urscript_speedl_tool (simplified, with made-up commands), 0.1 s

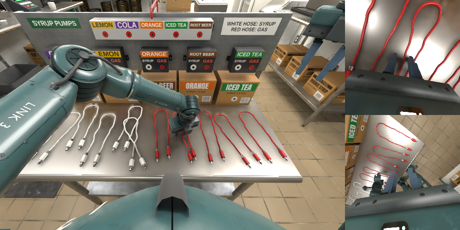R 332 169 309, 1 100 -1, 71 -1 -71, 30. L 35 507 386, -10 96 25, 94 0 35, 30. Base. Head 0 46. Camera 521, 0 72 70, 100 0 0

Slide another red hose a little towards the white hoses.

right: speedl(in_tool([0.000, 0.000, 0.000, 0.00, 0.00, 0.00]), a=5)
right: rq_move(185)
left: speedl(in_tool([0.001, 0.000, 0.000, 0.02, -0.07, 0.00]), a=5)
left: rq_move(241)
set_base([0.000, 0.000, 0.00])
set_head([0.00, 0.00])
